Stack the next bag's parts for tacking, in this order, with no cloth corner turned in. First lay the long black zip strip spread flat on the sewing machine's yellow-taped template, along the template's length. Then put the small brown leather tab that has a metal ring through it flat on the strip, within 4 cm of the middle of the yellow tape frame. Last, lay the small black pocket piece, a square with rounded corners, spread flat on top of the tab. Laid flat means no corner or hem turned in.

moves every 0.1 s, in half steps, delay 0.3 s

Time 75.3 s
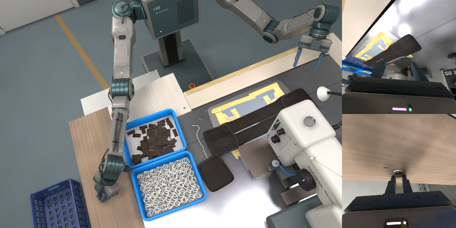C564 R393775284454577456569500427018e414744398 L613742409477578441593500463070e601771491

hold
R500478506
R504456508
R520428514500494498500
R540414517502486498500
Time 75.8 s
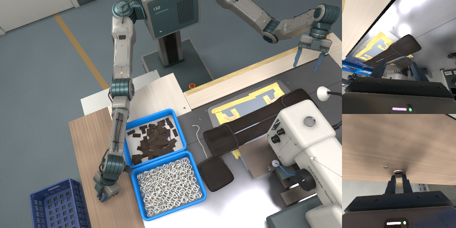C564 R393775284454577456569500427018e414744398 L613742409477578441593500463070e601771491

R572422523504470496500
R600438524506456496500
R625454526508446496500
R635460525508440496500
R641464525508438496500
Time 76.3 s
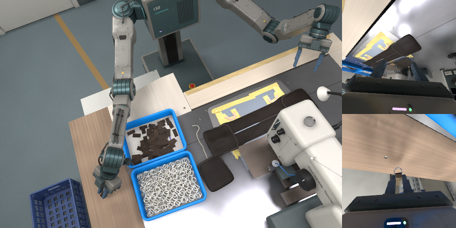C564 R401761286460579453576500435018e416745398 L613742410477578441593500463070e601771491

R641466525508436496500
R641470529508438498500
R639474537508438498500
R637480547506438498500
R633488557504438500500
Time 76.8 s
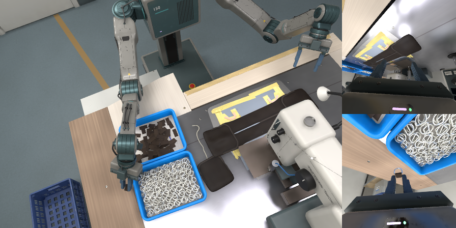C564 R429754291484582446596500472018e423751400 L613742409477578441593500463070e601771491

R631494564502440500500
R629496566500440500500
R629498568500440498500
R629498568500440498500
R629498568500440500500
